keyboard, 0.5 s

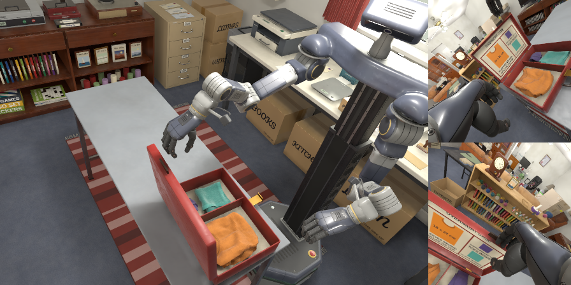R -13 699 691, 0 100 0, -86 0 -51, 30, tips 15 24 124, 21 69 125, 4 69 125, -13 70 122, -27 72 109. L 441 842 522, -14 99 -1, 98 14 12, 45, tips 15 -17 124, 21 -77 125, 4 -77 125, -13 -77 122, -27 -79 109. Base. Camera 1120, 9 68 73, 99 -13 0

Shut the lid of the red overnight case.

R> a42 f3 s28 i1 l2
